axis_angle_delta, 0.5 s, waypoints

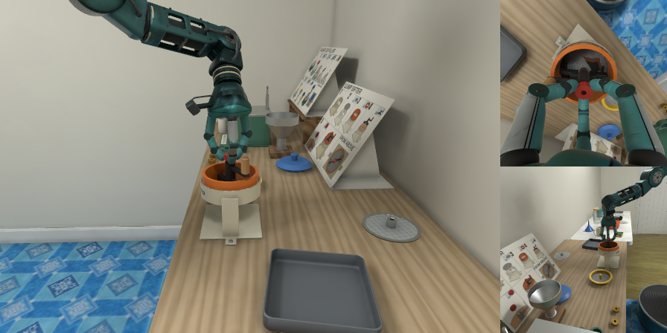R 525 199 172, 0 0 -100, -16 99 0, 20, tips 0 -19 151, 16 10 152, -15 9 151. Base. Camera 537 -489 412, 4 93 -36, 100 -5 0

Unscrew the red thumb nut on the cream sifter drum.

position: 0.0 0.0 0.2; rotation: 0.01 0.00 1.00 29.3; gripper: 1.7; thumb: 0.0 2.7 -1.6; index: -3.5 -2.0 -2.9; middle: 3.4 -1.9 -2.7
